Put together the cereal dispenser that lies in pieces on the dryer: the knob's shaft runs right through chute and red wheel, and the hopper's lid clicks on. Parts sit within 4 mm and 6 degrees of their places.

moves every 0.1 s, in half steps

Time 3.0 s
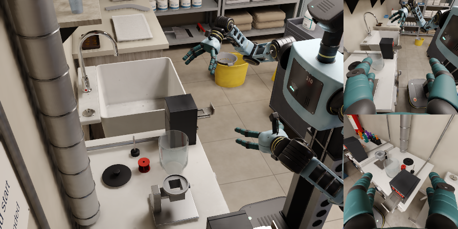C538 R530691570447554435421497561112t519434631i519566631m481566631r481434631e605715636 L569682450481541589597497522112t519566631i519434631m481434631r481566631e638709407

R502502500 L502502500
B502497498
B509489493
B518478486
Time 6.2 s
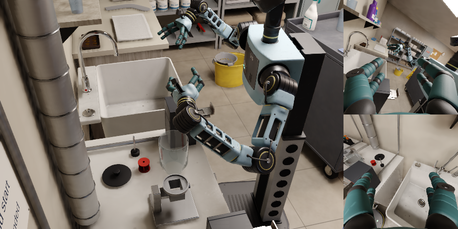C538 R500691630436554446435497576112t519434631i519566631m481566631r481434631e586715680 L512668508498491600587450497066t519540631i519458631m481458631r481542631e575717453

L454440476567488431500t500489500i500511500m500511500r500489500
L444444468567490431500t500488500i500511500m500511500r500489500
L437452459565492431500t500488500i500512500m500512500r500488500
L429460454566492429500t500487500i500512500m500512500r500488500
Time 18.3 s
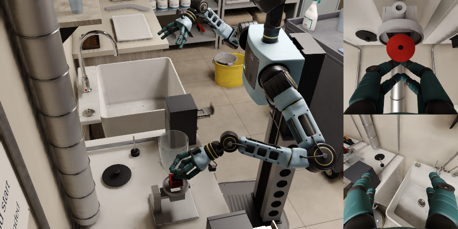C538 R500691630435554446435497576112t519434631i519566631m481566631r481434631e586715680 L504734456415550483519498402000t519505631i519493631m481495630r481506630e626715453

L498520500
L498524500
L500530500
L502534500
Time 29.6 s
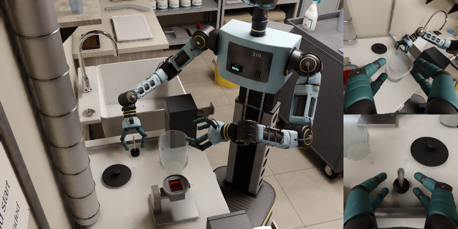C538 R458775531515573433402500479054t519465631i519535631m481535631r481465631e499731627 L523718489425546548537469588059t519538631i519462631m481462631r481538631e624728496

R508524479
R507520483
R505514488
hold
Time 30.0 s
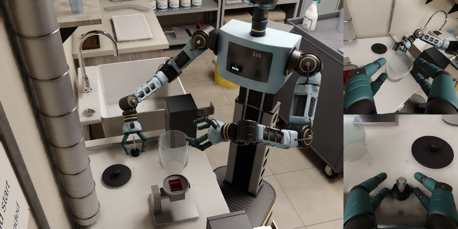C538 R459778528515573433402500479054t519465631i519535631m481535631r481465631e500732624 L523718489425546548537469588059t519538631i519462631m481462631r481538631e624728496

hold
hold
R502502500t500506500i500494500m500494500r500506500
Rt500512500i500488500m500488500r500512500
Rt500512500i500488500m500488500r500512500
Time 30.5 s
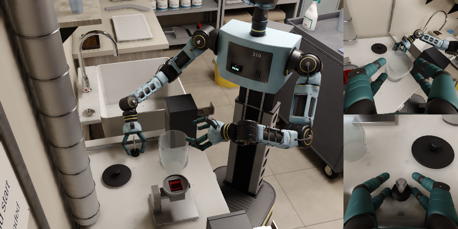C538 R459778528515573433402500479040t519472631i519528631m481528631r481472631e500732623 L523718489425546548537469588059t519538631i519462631m481462631r481538631e624728496

R502502500t500502500i500498500m500498500r500502500
Rt500502499i500495498m500494498r500506498
Rt500505498i500489496m500487496r500513496
Rt500511497i500482494m500480494r500520494
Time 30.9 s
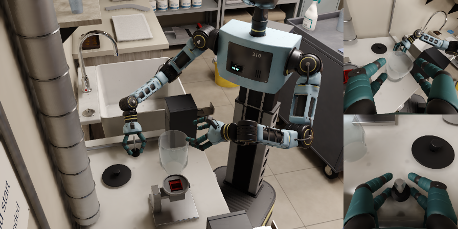C538 R459778528515573433402500479025t519478630i519519629m481526631r481474631e500732623 L523718489425546548537469588059t519538631i519462631m481462631r481538631e624728496

hold
Ri500492497
R502498500i500497499
R502488500
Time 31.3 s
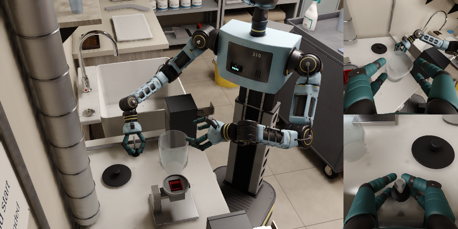C538 R459778528515573433402500479008t519485628i519509625m481526631r481474631e500732623 L523718489425546548537469588059t519538631i519462631m481462631r481538631e624728496

R502476500i500500501
R502466502
R502466502e496496506
R502474502e498498502
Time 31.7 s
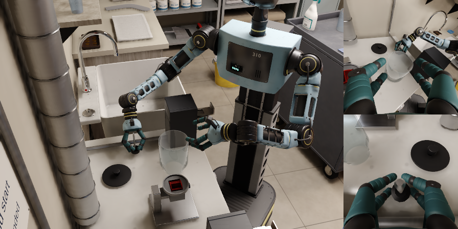C538 R459773528514573433402500479008t519485628i519509626m481526631r481474631e499731624 L523718489425546548537469588059t519538631i519462631m481462631r481538631e624728496

hold
hold
hold
hold
R502478494498496504500
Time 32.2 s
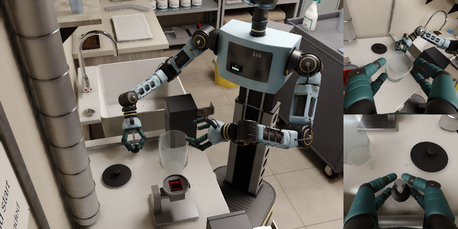C538 R459772528515573433402500479008t519485628i519509626m481526631r481474631e499731624 L523718489425546548537469588059t519538631i519462631m481462631r481538631e624728496

R503454488495488508500
R504414478493478514500
R508382475491470517500
R513358481490466519500e461466489
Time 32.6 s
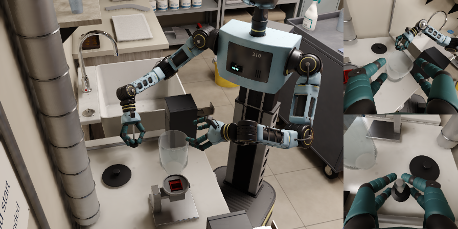C538 R460758524517572432406492467008t519485628i519509626m481526631r481474631e495728624 L523718489425546548537469588059t519538631i519462631m481462631r481538631e624728496

R522348496491466517500e460462493
R527346520495470510500e463460505
R529350544500478502500e465454517
R527362570507496485500e474458530
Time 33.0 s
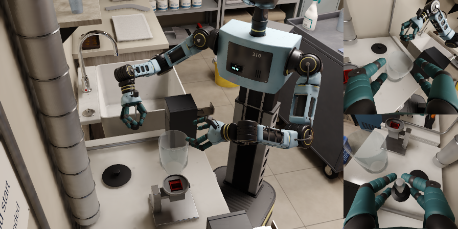C538 R464733528523571434412486454008t519485628i519509626m481526631r481474631e489722624 L523718489425546548537469587059t519538631i519462631m481462631r481538631e624728496

R526376584511514467500
R524398580512532447500
R525420562513544433500
R528440532514552425500
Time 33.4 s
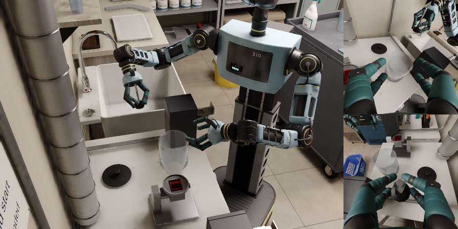C538 R467716539531568433406514470008t519485628i519509626m481526631r481474631e488718630 L523718489425546548537469587059t519538631i519462631m481462631r481538631e624728496

R532456506514554421500
R540470479514554421500
R547480459516554421500
R559488438518552419500
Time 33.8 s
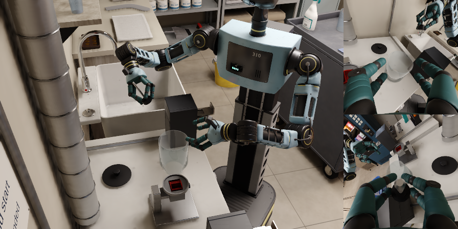C538 R474711536538558428417556501008t519485628i519509626m481526631r481474631e489719630 L523718489425546548537469588059t519538631i519462631m481462631r481538631e624728496

R568496423522550419500e503518466
R577506406524548420500e501520456
R586514394528548422500e500522444
R593524385530546426500e501522434
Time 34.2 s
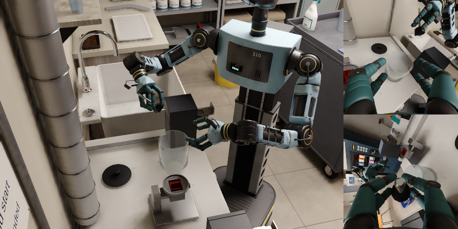C538 R486712520542551425454583530008t519485628i519509626m481526631r481474631e489722623 L523718489425546548537469588059t519538631i519462631m481462631r481538631e624728496

R597530381531544432500e506524422
R599536381531540438500e513526413
R595540387530536446500e519526411
R579536406525528458500
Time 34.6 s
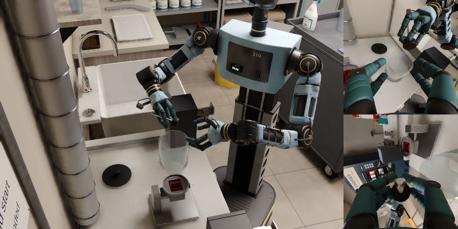C538 R501717501543550424493585552008t519485628i519509626m481526631r481474631e490726610 L523718489425546548537469588059t519538631i519462631m481462631r481538631e624728496

R561530430518522471500
R537518461511514485500
R519510483
hold
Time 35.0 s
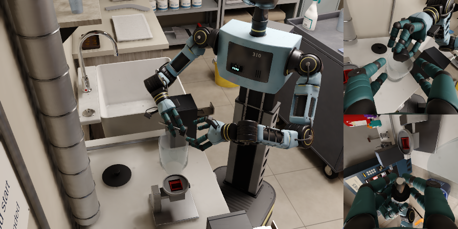C538 R507720494542551425505582558008t519485628i519509626m481526631r481474631e493728603 L523718489425546548537469588059t519538631i519462631m481462631r481538631e624728496

R502502500
hold
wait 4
L491508507
L479516514
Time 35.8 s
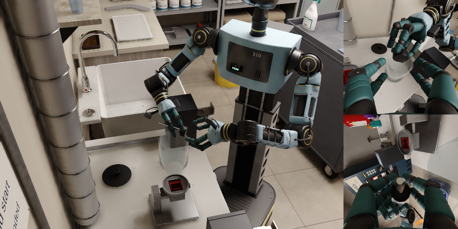C538 R507720494542551424505582557008t519485628i519509626m481526631r481474631e493728603 L522719489425546548537469587059t519538631i519462631m481462631r481538631e624728496

L470522520
L470522522
L477518518
L481514515t500494500i500506500m500506500r500494500
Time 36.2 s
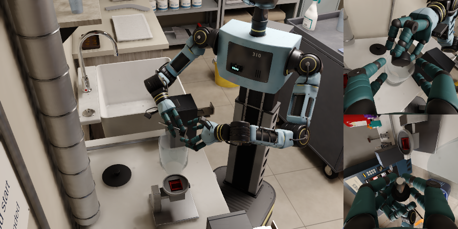C538 R507720494542551424505582557008t519485628i519509626m481526631r481474631e493728603 L517722493425546548537469587059t519538631i519462631m481462631r481538631e621728497

L489510511t500488500i500512500m500512500r500488500
L493506508t500488500i500512500m500512500r500488500
Lt500488500i500512500m500512500r500488500
L500502502t500491500i500512500m500513500r500487500
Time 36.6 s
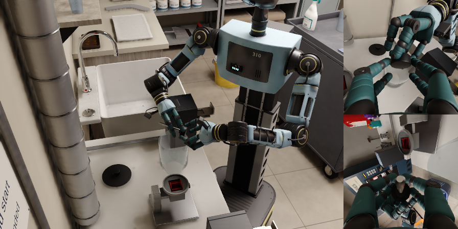C538 R507720494542551424505582557008t519485628i519509626m481526631r481474631e493728603 L516723494425546548537469587037t519526632i519473632m481475631r481525632e620729498

Lt500501500i500500499m500512500r500487500
Lt500491497i500513496m500510496r500490496
Lt500483493i500525490m500518491r500482491
Lt500476491i500533486m500524486r500477486
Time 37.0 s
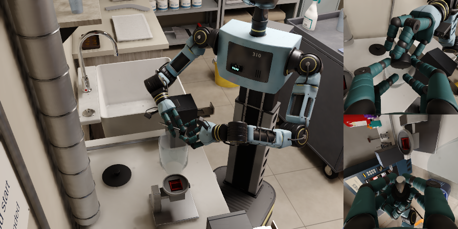C538 R507720494542551424505582557008t519485628i519509626m481526631r481474631e493728603 L516723493425546548537469587035t519525631i519474631m481492626r481508627e620729498

Lm500518490r500482490
Lt500478492m500511494r500489494
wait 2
Rt500498500i500502500m500484495r500516495
Rt500489503i500513504m500495499r500505499
R502500504t500480503i500525504m500508500r500492500
Rt500480503i500526504m500512501r500488501
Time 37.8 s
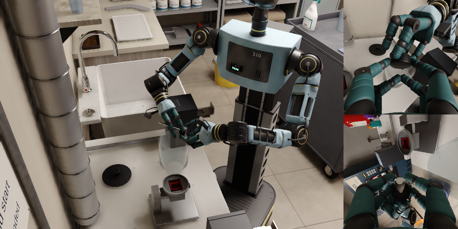C538 R507720494542551424505582557028t519475630i519519629m481527631r481473631e493728603 L516723493425546548537469588034t518525630i519474631m481495625r481506625e620729498

Ri500519502m500513500r500487500
Rt500494500m500508500r500492500
Rm500503500r500497500
hold
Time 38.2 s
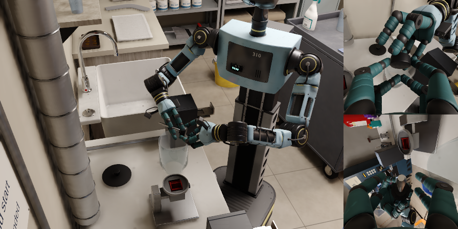C538 R507720494542551424505582557060t519462631i519538631m481538631r481461631e493728603 L516723493425546548537469588034t518525630i519474631m481495625r481506625e620729498

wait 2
R497496508
R488486523
R479472542
R469460562
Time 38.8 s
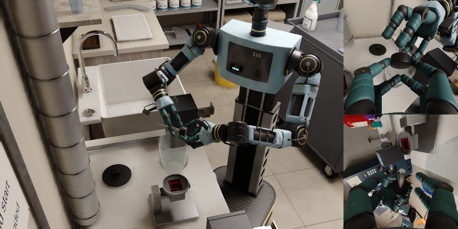C538 R505717498541550424505582557060t519462631i519538631m481538631r481461631e492727605 L516723493425546548537469587034t518525630i519474631m481495625r481506625e620729498

R465458569
R469462564
R478472546
hold
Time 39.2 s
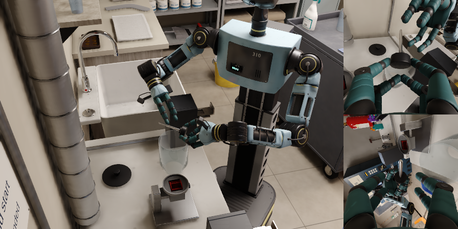C538 R499711507541550424505582557060t519462631i519538631m481538631r481461631e489724612 L516723494425546548537469588034t518525630i519474631m481495625r481506625e620729498

R497494510
hold
hold
R484512497493492508500t500505500i500495500m500495500r500505500 L521510492494492502500
R464526493487486517500 L542520481488482501500
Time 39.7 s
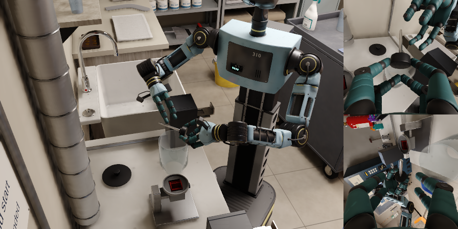C538 R499711508542550424504582557058t519463631i519537631m481538631r481462631e489724613 L516723493425546547536469588034t518525630i519474631m481495625r481506625e620729498

R433548491477478532500r500505500e508510497 L577538466478470502500
R408566493472474548500t500503499i500495499m500494499r500506499 L604552458472462502500
R389580504471474562500t500501500i500499500m500499500r500501500 L622566455470462500500
R381586513473478570500 L632574456468464498500
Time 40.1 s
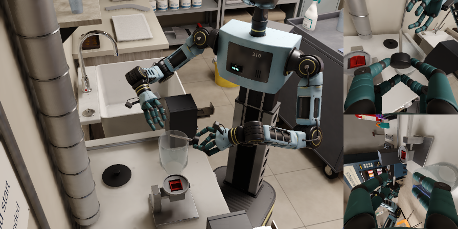C538 R485720506541549423478587544048t519468631i519532631m481532631r481468631e490725613 L530730486418551525519482597034t518525630i519474631m481495625r481506625e638735502

R378590521478482575500r500499500 L632580458471468492500e640512557
R380592525482484579500 L631584460471472488500e630500560
R382594527488484583500 L625592459469472482500
R384598525493484588500 L612596456468472477500t500479493i500533485
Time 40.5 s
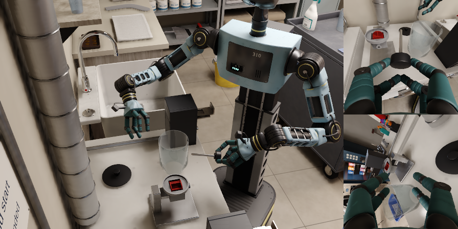C538 R466735510528555421439574530050t519467631i519533631m481533631r481467631e490725616 L551744479418557502501498600034t518525630i519474631m481495625r481506625e661736512

R392600520499482590500 L566594447461468479500
R401602508503480592500 L515584441459464483500
R416602492507476591500 L468560447465470489500
R432598475508472585500 L445532460474478496500
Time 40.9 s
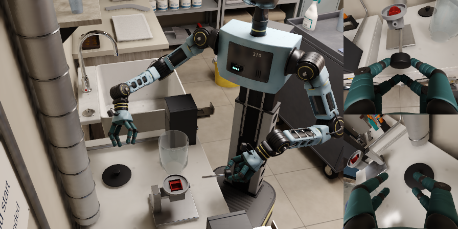C538 R449751511507563423408535520050t519467631i519533631m481533631r481467631e489724616 L558757469426563475484520597034t518525630i519474631m481495625r481506625e664737519

R455582464509472569500 L446512476
R475562462506474553500 L457504487
R488536473504482532500 L474502494
R497518486
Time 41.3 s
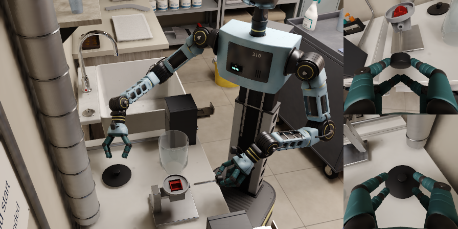C538 R442763506497567426400503506050t519467631i519533631m481533631r481467631e489724609 L550759466428561468480525595034t518525630i519474631m481495625r481506625e656741519

R500506496502498506500
hold
hold
hold
